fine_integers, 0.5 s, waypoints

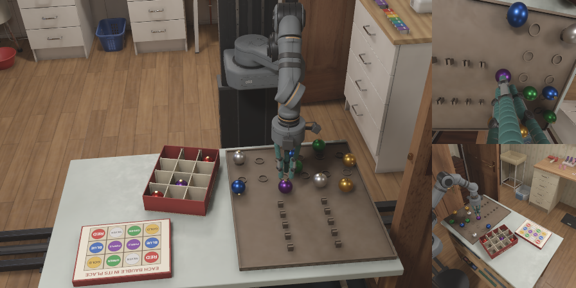R 579 45 93, 1 0 -100, -66 -75 -1, 22. Base. Camera 1796 -216 1164, -79 3 -61, 7 100 -4
57872,4488,9270,-29365,11031,-114,2235,0,0,0

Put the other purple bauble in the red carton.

57880,4435,6816,-29382,11036,77,2233,-1,45,2
